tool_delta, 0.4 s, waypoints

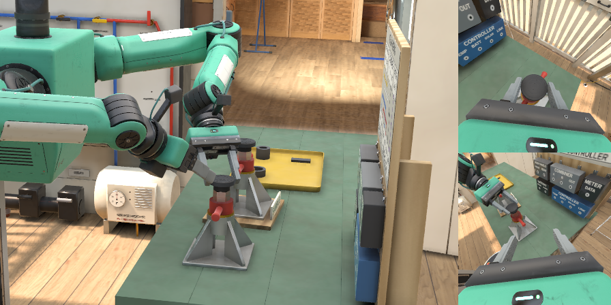R -56 424 1332, 52 58 63, 77 0 -64, 78. L 1 509 1552, 23 64 -73, -95 0 -30, 54. Camera 1559, 1 28 96, 100 -3 0

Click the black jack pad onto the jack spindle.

R500500500 L487500510500500500488
